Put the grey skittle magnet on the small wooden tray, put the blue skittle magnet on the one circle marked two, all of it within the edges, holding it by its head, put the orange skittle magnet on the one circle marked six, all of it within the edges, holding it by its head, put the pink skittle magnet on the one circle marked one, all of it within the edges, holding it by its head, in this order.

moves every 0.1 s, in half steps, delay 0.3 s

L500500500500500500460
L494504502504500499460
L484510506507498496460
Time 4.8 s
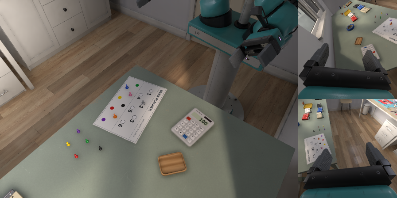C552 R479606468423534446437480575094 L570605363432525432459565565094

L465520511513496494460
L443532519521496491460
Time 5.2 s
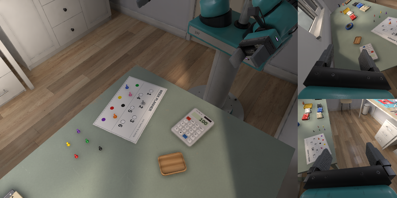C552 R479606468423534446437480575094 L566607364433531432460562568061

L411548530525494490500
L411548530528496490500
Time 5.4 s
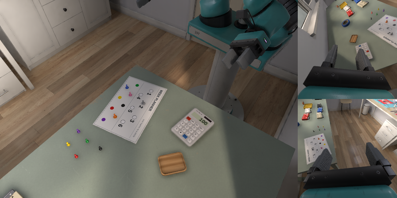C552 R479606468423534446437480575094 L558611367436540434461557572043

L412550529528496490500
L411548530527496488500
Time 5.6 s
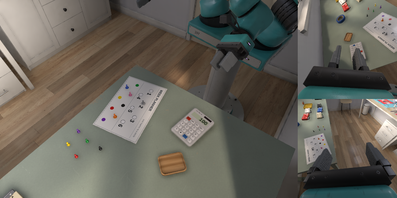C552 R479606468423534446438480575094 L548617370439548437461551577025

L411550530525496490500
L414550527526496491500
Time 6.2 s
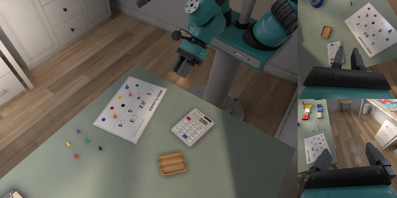C552 R479606468423534446438480575094 L519634380450572452462531587024

L429576512528496490500
L438578507525496490500
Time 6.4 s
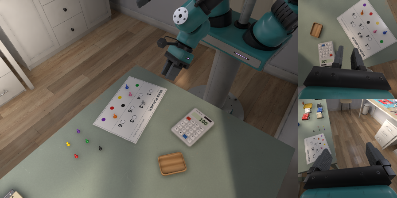C552 R479606469423534446438480575094 L510640383454579458461524589024

L452574501525496490500
L467564498526496491500
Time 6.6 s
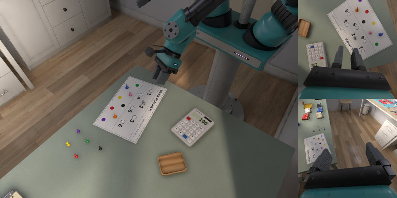C552 R479606468423534446437480575094 L501648384458584466460517590024

L482548497522496492500
L492532496516496494500
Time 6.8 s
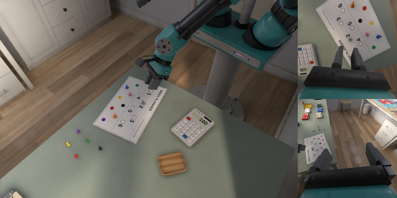C552 R479606469423534446437480575094 L495657385463589473459510591024

L497516497510498497500
L500506497
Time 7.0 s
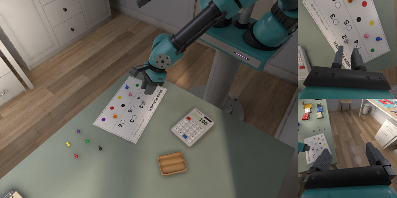C552 R479606468423534446437480575094 L493662385466592481458503591024

hold
hold
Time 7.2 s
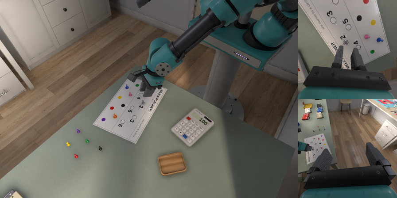C552 R479606468423534446437480575094 L492664384468593484457500590024

L500502500
L497508497
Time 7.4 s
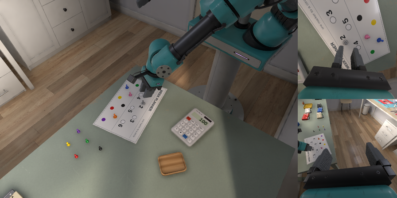C552 R479606468423534446437480575094 L492664384468593485457500590024

L495516494
L491526489
L490532488
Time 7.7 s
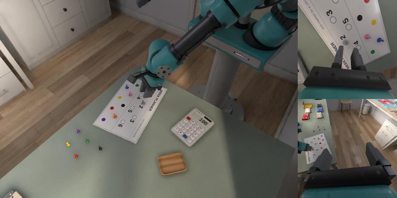C552 R479606468423534446437480575094 L492665384468593485457500590024

L491530489
L492524494
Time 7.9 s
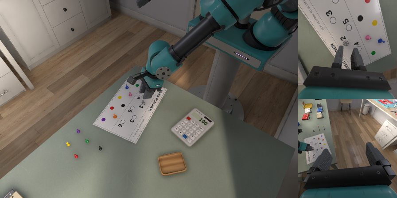C552 R479606468423534446437480575094 L492667383468593485457500590024

L495516497
L496510498
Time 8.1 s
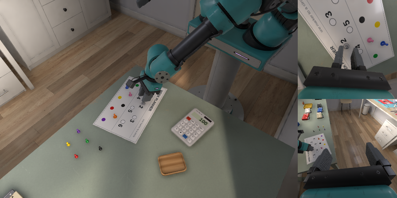C552 R479606468423534446437480575094 L490671382468593485457500590024

hold
hold
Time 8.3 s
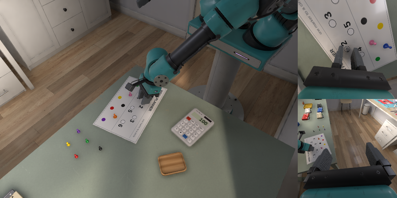C552 R479606468423534446437480575094 L490673381468593485457500590024

L500500500500500500483
hold
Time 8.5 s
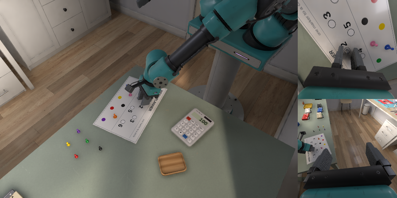C552 R479606468423534446437480575094 L489674381468593485457500590024

hold
hold
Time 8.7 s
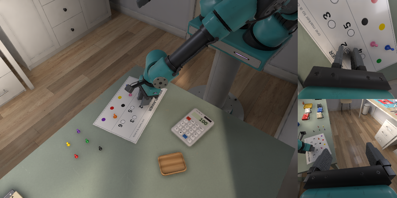C552 R479606468423534446437480575094 L489674381468593485457500590023

L500498500
L500486500
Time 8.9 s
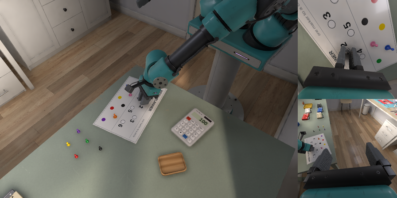C552 R479606468423534446437480575094 L489674381468593485457500590007

L500470497
L506450482500496500500
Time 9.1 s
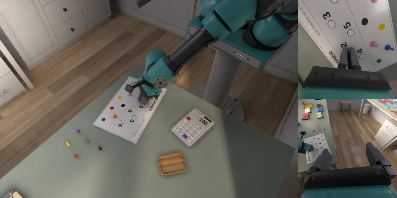C552 R479606468423534446437480575094 L489674381468593485457500590006

L513440463500494500500
L526456434500492500500
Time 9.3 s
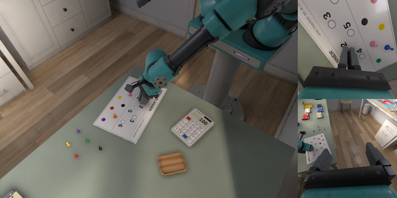C552 R479606468423534446437480575094 L489672381468593485457500590006

L535482411500488500500
L539496397500486500500
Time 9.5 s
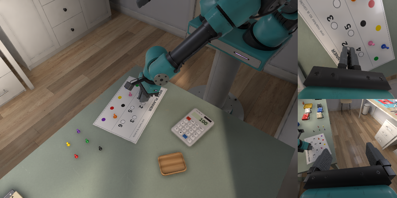C552 R479606468423534446437480575094 L490665379468593484455500589006

L540500397500486500500
L539502397500486500500
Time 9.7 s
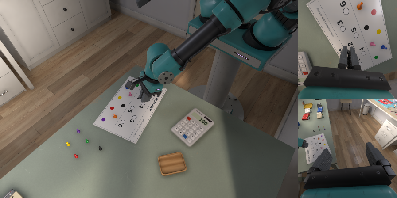C552 R479606468423534446437480575094 L493662370468593483452500588006

L540502397500486500500
L541502396500484500500
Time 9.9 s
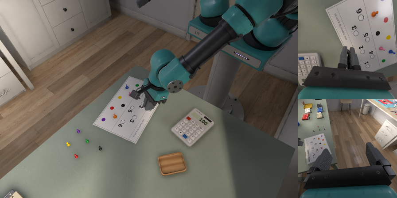C552 R479606468423534446437480575094 L498661359469593481448500585006

L541502396500484500500
L539502400500486500500
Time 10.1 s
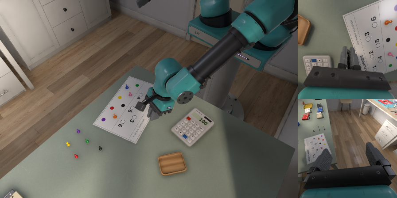C552 R479606469423534446437480575094 L502662348470593480443500582006

L537504404497486500500
L530510420497486500500
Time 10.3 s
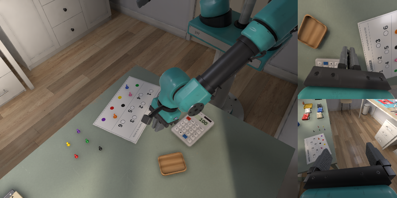C552 R479606468423534446437480575094 L506662336472593478438500579006

L524518438500486500500
L513522463500490500500
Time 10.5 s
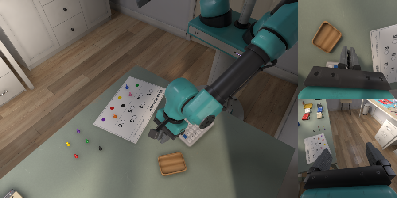C552 R479606468423534446437480575094 L511662325473594477434499575006

L506520485500494500500
L502510496500496500500
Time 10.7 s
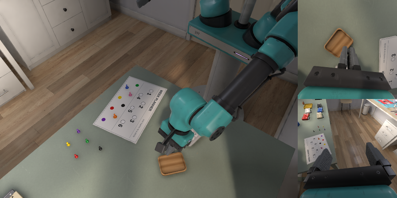C552 R479606468423534446437480575094 L514663317474593475430500572006

hold
hold
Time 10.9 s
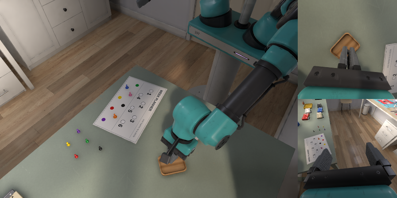C552 R479606468423534446437480575094 L515666314475594475428500570006

L499510498
L499520498
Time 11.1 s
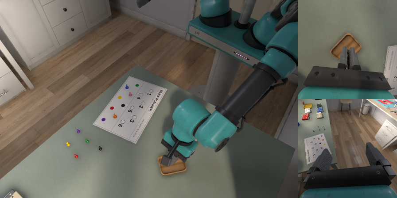C552 R479606468423534446437480575094 L515667314475594474427500569006

L499526498
L500524500
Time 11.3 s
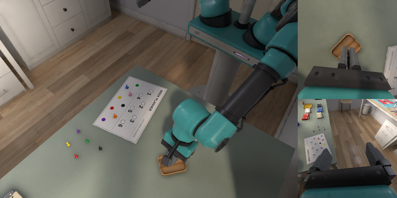C552 R479606469423534446437480575094 L515667314475593474427500569006

L500520500
L500512500498500501512
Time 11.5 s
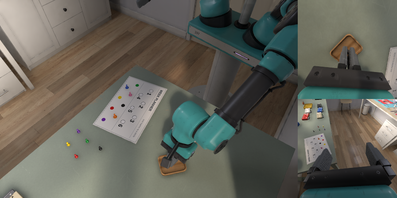C552 R479606468423534446437480575094 L515670313476594474427500569006

hold
hold
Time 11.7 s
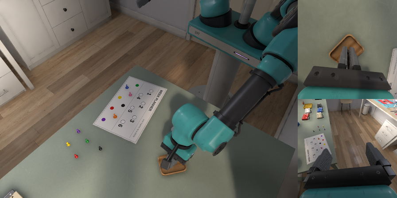C552 R479606468423534446437480575094 L515672313475593474427500569006

hold
L500498500
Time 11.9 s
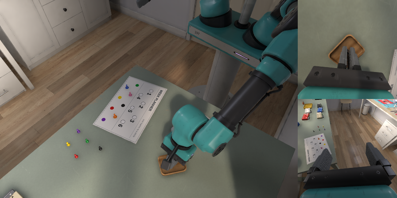C552 R479606468423534446437480575094 L515673313475593474427500569016

L500488500
L498474501500500500506
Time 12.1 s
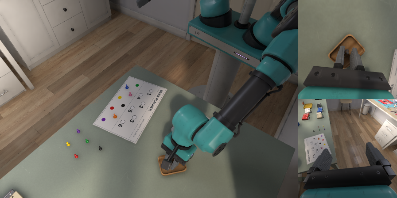C552 R479606468423534446437480575094 L515673313475593474427500569018

L493454514500502500500
L487440529502506499500
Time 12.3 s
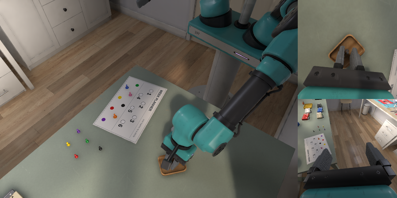C552 R479606468423534446437480575094 L515672313475593474427500569018

L475454554502510499500
L463476580500512500500
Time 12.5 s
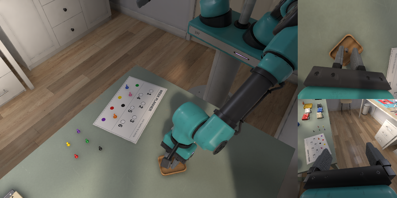C552 R479606468423534446437480575094 L514667315475593474428500569024

L458494594500512500500
L458496597500514500500
